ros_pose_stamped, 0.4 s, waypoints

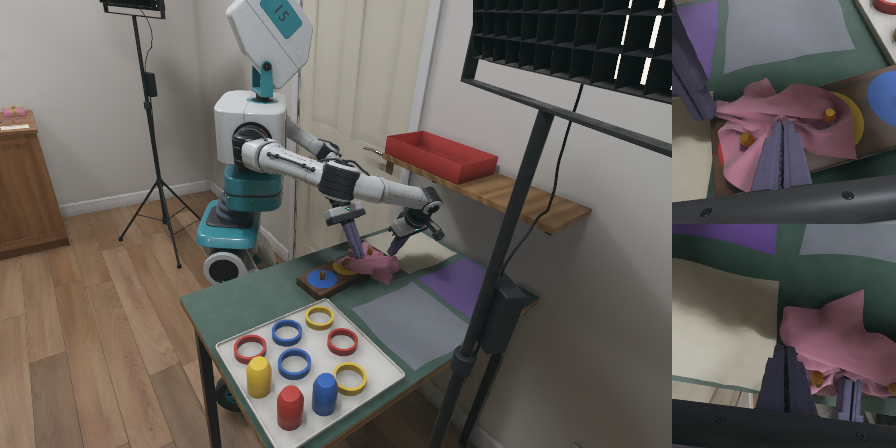R 497 -250 59, -17 39 -90, -87 -49 -5, 2. L 385 -258 48, 33 -56 -76, -88 -48 -3, 2. Base. Camera 153 -1280 723, 13 87 -48, 99 -10 8
right_pose: {position: {x: 0.4967, y: -0.2502, z: 0.0585}, orientation: {x: -0.845, y: 0.488, z: 0.174, w: 0.131}}
right_gripper: {position: 0.0021}
left_pose: {position: {x: 0.3853, y: -0.2576, z: 0.0482}, orientation: {x: 0.805, y: -0.481, z: 0.305, w: 0.165}}
left_gripper: {position: 0.0019}
base: {forward: 0.0000, left: 0.0000, turn_left: 0.000}

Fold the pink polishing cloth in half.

right_pose: {position: {x: 0.5160, y: -0.2460, z: 0.0609}, orientation: {x: -0.847, y: 0.485, z: 0.148, w: 0.163}}
right_gripper: {position: 0.0003}
left_pose: {position: {x: 0.3781, y: -0.2542, z: 0.0219}, orientation: {x: 0.815, y: -0.484, z: 0.274, w: 0.163}}
left_gripper: {position: 0.0000}
base: {forward: -0.0004, left: -0.0001, turn_left: 0.000}
